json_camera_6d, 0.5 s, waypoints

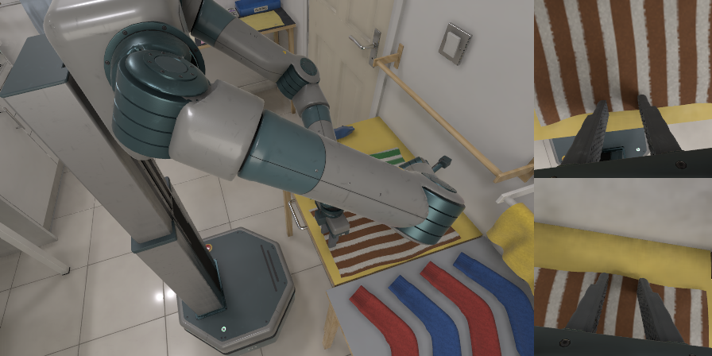R 549 86 976, 59 39 71, 29 72 -63, 41. L 196 189 942, 10 63 77, 29 72 -62, 42. Base. Camera 1641, -9 -63 -77
{"right": {"position": [0.549, 0.086, 0.976], "rotation": [0.757, -0.576, -0.309, 0.291, 0.720, -0.630], "gripper": 0.041}, "left": {"position": [0.196, 0.189, 0.942], "rotation": [0.951, -0.289, 0.110, 0.292, 0.724, -0.625], "gripper": 0.042}, "base": [0.000, 0.000, 0.000]}

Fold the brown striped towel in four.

{"right": {"position": [0.551, 0.090, 0.982], "rotation": [0.757, -0.576, -0.309, 0.291, 0.720, -0.630], "gripper": 0.041}, "left": {"position": [0.195, 0.194, 0.946], "rotation": [0.951, -0.289, 0.110, 0.293, 0.724, -0.625], "gripper": 0.042}, "base": [0.000, 0.000, 0.000]}
